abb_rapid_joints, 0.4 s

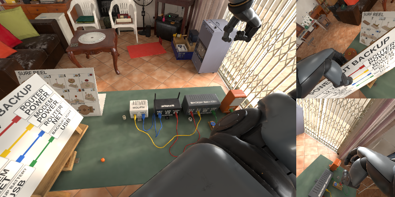R joints 24 147 -43 99 -74 84 -74, 328 -596 461, 9 -1 -100, -52 -85 -4, 6, tips 17 30 108, 25 62 109, 6 44 75, -13 40 66. L joints 116 81 -111 103 -87 75 -98, 533 234 366, -20 -17 -97, -73 -63 26, 40, tips 17 -18 124, 26 -75 124, 6 -75 124, -15 -75 121. Torso joints 755. Base. Head -35 50. Camera 113 -44 705, 53 -37 -77, -57 -82 0
T_ROB_R: MoveAbsJ [24.1,146.8,-42.7,99.1,-74.3,83.9,-74.1], vmax, fine, tool0;
T_ROB_R: g_MoveTo 6.0;
T_ROB_R: Set_thumb [17.0,30.5,107.7];
T_ROB_R: Set_index [25.3,62.1,108.6];
T_ROB_R: Set_middle [5.6,44.0,74.8];
T_ROB_R: Set_ring [-13.1,40.4,66.4];
T_ROB_L: MoveAbsJ [115.7,80.7,-110.9,103.0,-87.1,75.5,-98.2], vmax, fine, tool0;
T_ROB_L: g_MoveTo 40.0;
T_ROB_L: Set_thumb [16.8,-18.4,123.8];
T_ROB_L: Set_index [26.1,-74.7,124.4];
T_ROB_L: Set_middle [5.6,-75.2,124.5];
T_ROB_L: Set_ring [-15.1,-75.0,121.1];
Set_torso [755.0];
Set_base [0.0,0.0,0.0];
Set_head [-35.0,50.1];

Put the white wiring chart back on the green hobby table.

T_ROB_R: Set_thumb [17.3,29.9,107.3];
T_ROB_R: Set_index [25.2,62.7,108.7];
T_ROB_R: Set_middle [5.6,44.0,74.9];
T_ROB_R: Set_ring [-13.3,41.1,66.2];
T_ROB_L: g_MoveTo 23.5;
T_ROB_L: Set_thumb [16.9,-27.6,123.8];
T_ROB_L: Set_index [25.8,-67.4,124.4];
T_ROB_L: Set_middle [5.6,-66.1,124.5];
T_ROB_L: Set_ring [-14.7,-65.9,121.1];
Set_base [-0.1,0.0,0.0];
